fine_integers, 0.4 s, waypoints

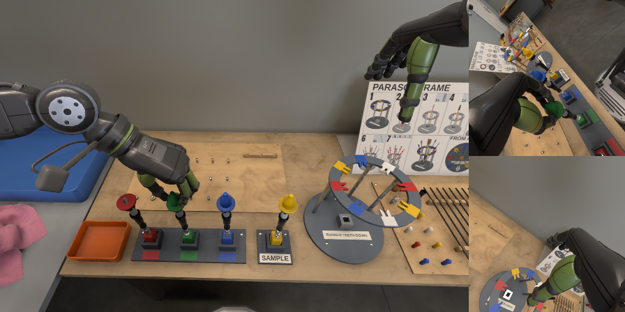R 422 -252 412, 0 0 -100, 100 0 0, 96, tips 15 -12 123, 21 106 124, 4 106 125, -13 107 122, -28 104 102. L 329 117 240, 1 0 -100, 9 100 0, 18, tips 15 -29 124, 24 -63 126, 6 -62 125, -9 -40 65, -21 -39 59. Base. Head 0 49. Camera 99 0 620, 66 0 -75, 0 -100 0
42227,-25232,41231,-22215,-22200,1,9600,1493,-1203,12306,2112,10565,12424,394,10633,12532,-1256,10669,12163,-2815,10436,10223,32878,11700,24008,1335,31331,53,1843,1527,-2920,12426,2391,-6302,12552,634,-6224,12493,-950,-3997,6482,-2108,-3865,5891,0,0,0,-12,8499

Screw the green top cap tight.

42275,-25257,41185,-22214,-22186,4,9600,1492,-1201,12307,2112,10562,12425,393,10631,12533,-1256,10666,12164,-2815,10434,10224,32861,11670,23986,14979,27568,29,343,1529,-4381,12030,2305,-5408,12269,632,-5717,12271,-946,-3994,6058,-1998,-3970,5463,-43,13,1,-128,8413
